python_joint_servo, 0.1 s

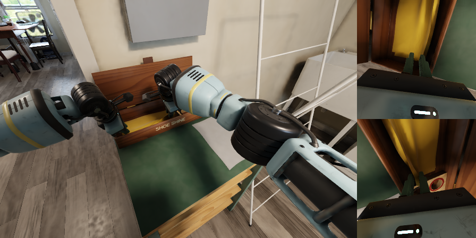R joints 117 -6 -79 35 -115 77 -73, 727 -4 55, 34 1 -94, 85 41 32, 15. L joints 111 38 -78 94 -113 76 -11, 639 175 53, 40 -13 -91, -85 -42 -31, 15. Torso joints 333. Base. Head -4 40. Camera 223 -6 443, 76 -6 -65, -8 -100 0
right.servo_j([2.048, -0.111, -1.381, 0.614, -2.003, 1.343, -1.266])
right.gripper.move(0.015)
left.servo_j([1.942, 0.662, -1.367, 1.634, -1.972, 1.319, -0.195])
left.gripper.move(0.015)
torso.move(0.333)
base.move(0.000, 0.000, 0.000)
head.move(-0.076, 0.701)

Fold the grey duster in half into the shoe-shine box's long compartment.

right.servo_j([2.096, -0.028, -1.373, 0.764, -1.984, 1.441, -1.212])
left.servo_j([1.995, 0.638, -1.336, 1.657, -1.921, 1.394, -0.161])
